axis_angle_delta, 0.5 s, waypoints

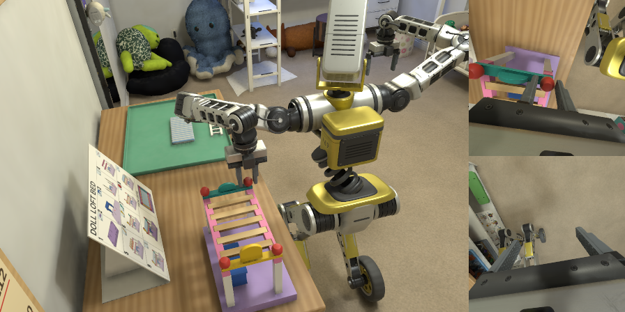R 320 -338 221, 0 0 -100, 0 -100 0, 110. L -176 385 204, 0 0 -100, -3 -100 0, 34. Base. Camera -983 565 913, 79 -14 -60, -24 -97 -8

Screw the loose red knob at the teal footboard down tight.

right position: 0.0 0.0 0.0
left position: 0.0 0.0 0.0; rotation: 0.00 0.00 -1.00 60.6; gripper: 0.0
base: 0.0 0.0 0.0
